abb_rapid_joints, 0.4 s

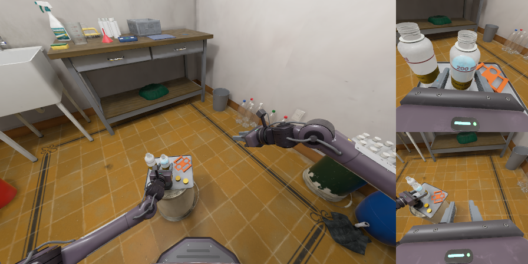R joints 45 68 -46 115 -47 -12 -97, 564 -186 711, 61 47 -64, 61 -79 0, 32. L joints 9 36 -56 87 36 -23 -138, 566 196 457, 92 1 -39, 1 -100 0, 61. Torso joints 434. Base. Camera 136 0 1149, 72 0 -69, 0 -100 0
T_ROB_R: MoveAbsJ [45.4,67.9,-45.8,115.3,-46.7,-12.0,-97.4], vmax, fine, tool0;
T_ROB_R: g_MoveTo 32.4;
T_ROB_L: MoveAbsJ [8.8,35.6,-56.2,87.2,36.0,-23.2,-138.1], vmax, fine, tool0;
T_ROB_L: g_MoveTo 61.4;
Set_torso [434.3];
Set_base [0.0,0.0,0.0];

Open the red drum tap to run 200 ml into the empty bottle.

T_ROB_L: MoveAbsJ [7.6,36.5,-56.6,88.9,37.3,-23.5,-138.7], vmax, fine, tool0;
Set_base [-0.1,0.0,0.0];
